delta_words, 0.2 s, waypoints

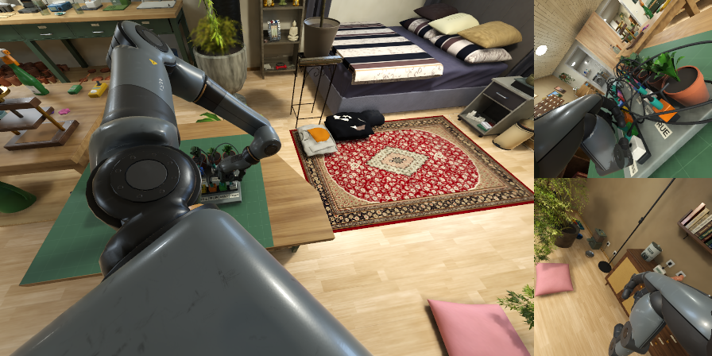R 480 328 -54, -1 100 -1, 58 0 -82, 28, tips 17 16 108, 27 77 109, 6 44 75, -13 40 67. L -142 552 384, -21 95 -21, 97 24 8, 8, tips 18 -29 108, 25 -63 109, 6 -44 75, -13 -40 67. Base. Head 43 54. Camera 625, 0 81 58, 100 0 0

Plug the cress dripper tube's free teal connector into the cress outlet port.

R right 0 open 1t500500500i500500500m500500500r500500500 L left 1 down 6 near 1 tipnear 1 close 1t500500500i500500500m500500499r500500500 B500500500
